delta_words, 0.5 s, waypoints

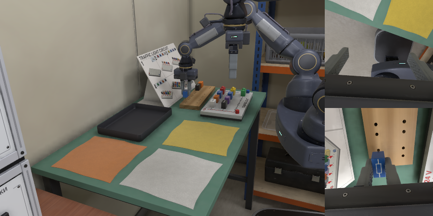R 99 473 1405, 0 100 0, 92 0 -39, 21. L 206 228 878, 0 100 0, 20 0 98, 110. Base. Camera 550, -2 37 93, 100 4 0

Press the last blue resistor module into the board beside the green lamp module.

R right 46 up 53 near 2 close 21 L right 0 tipaway 0
